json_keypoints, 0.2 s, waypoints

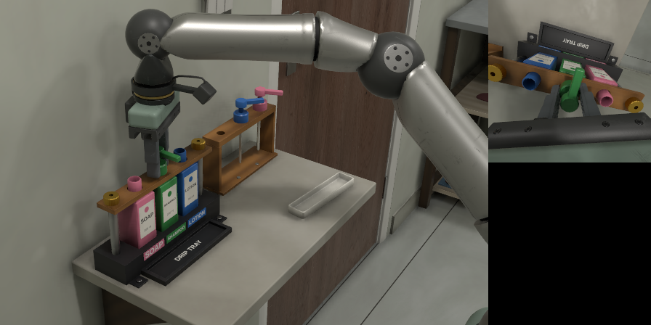R 632 175 154, 0 0 -100, -34 94 0, 29. Camera -46 937 742, 48 -72 -50, -83 -56 2
{"arm": {"points": [632.2, 174.8, 274.1, 640.3, 152.0, 154.0, 623.7, 197.7, 154.1]}}

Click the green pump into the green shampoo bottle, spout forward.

{"arm": {"points": [631.4, 174.5, 277.2, 637.7, 157.2, 157.1, 624.9, 192.7, 157.2]}}
